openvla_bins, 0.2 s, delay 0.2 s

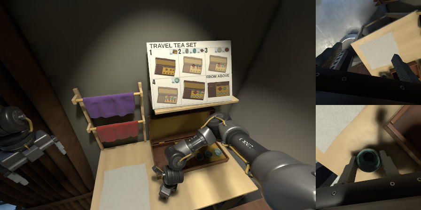R 33 458 637, -16 76 63, 37 -54 75, 49. L -406 215 422, 0 82 58, 45 -52 73, 110. Base. Head -14 35. Camera 781, 0 -81 -58

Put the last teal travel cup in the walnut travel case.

127 121 124 128 128 128 104 128 128 128 128 128 128 255 128 128 128 128 128
